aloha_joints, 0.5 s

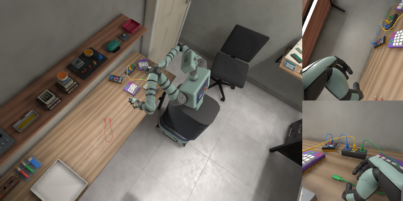R joints 92 47 -72 119 50 -65 140, 532 72 29, -1 70 -71, 100 1 0, 14, tips 14 21 90, 14 58 92, 5 37 63. L joints 145 30 87 123 -22 -139 -82, 394 513 242, 38 24 -89, -92 23 -33, 14, tips 14 -21 90, 14 -58 91, 5 -36 62. Torso joints 99. Base. Camera 35 1025 1533, 18 -44 -88, -82 -56 12
[2.538, 0.527, 1.524, 2.146, -0.381, -2.431, -1.437, 0.18, 0.014, -0.021, 0.090, 0.014, -0.058, 0.091, 0.005, -0.036, 0.062, 1.603, 0.813, -1.265, 2.072, 0.880, -1.140, 2.452, 0.18, 0.014, 0.021, 0.090, 0.014, 0.058, 0.092, 0.005, 0.037, 0.063, 0.099, 0.000, 0.000, 0.000]

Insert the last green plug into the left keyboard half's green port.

[2.540, 0.527, 1.522, 2.146, -0.382, -2.432, -1.435, 0.18, 0.014, -0.021, 0.090, 0.014, -0.058, 0.091, 0.005, -0.036, 0.062, 1.606, 0.655, -1.297, 1.949, 0.820, -1.210, 2.546, 0.13, 0.014, 0.023, 0.090, 0.014, 0.056, 0.091, 0.005, 0.037, 0.062, 0.099, 0.000, 0.000, 0.000]
